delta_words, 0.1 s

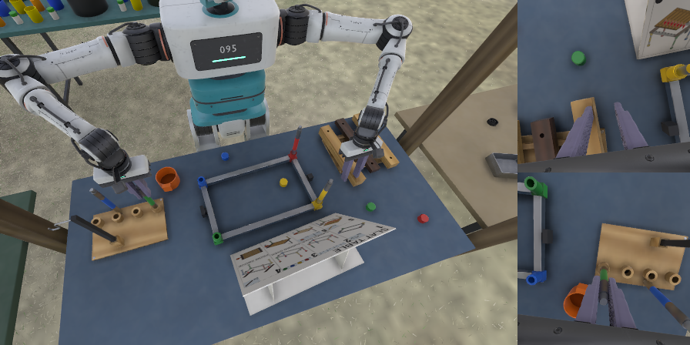R -350 713 333, 0 100 0, -96 0 -29, 15. L 363 783 449, 7 98 -19, -95 0 -33, 40. Base. Camera 854, 2 86 50, 100 -3 0

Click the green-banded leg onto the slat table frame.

R up 16 close 15 L right 0 tipaway 0 close 1 B500500500
